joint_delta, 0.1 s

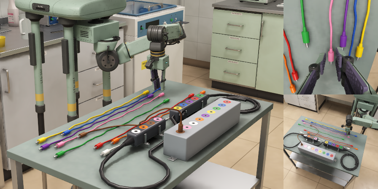R joints -45 109 70 116 65 105 14, 602 -90 905, 0 12 -99, -100 -1 0, 21. Torso joints 532. Base. Camera 1705 -1760 1576, -55 77 -33, 81 59 1

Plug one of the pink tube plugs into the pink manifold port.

R498484521520522481494500 B500500500
